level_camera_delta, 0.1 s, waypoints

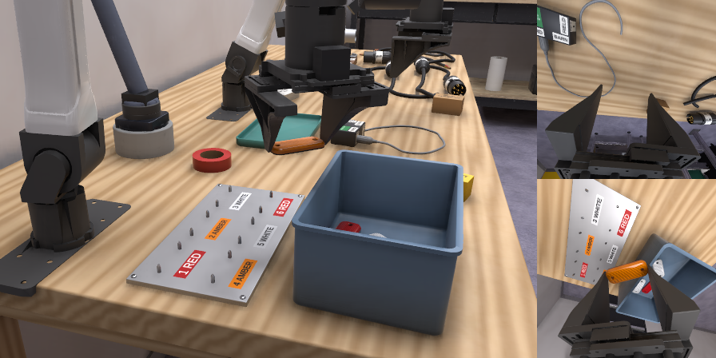R 33 184 539, 2 100 0, 95 -2 32, 64. L 253 192 995, 2 100 3, 33 -3 94, 75. Camera 1104, 0 40 92, 100 -1 0

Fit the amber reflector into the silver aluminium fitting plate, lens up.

R420520500500440500490 L500500500
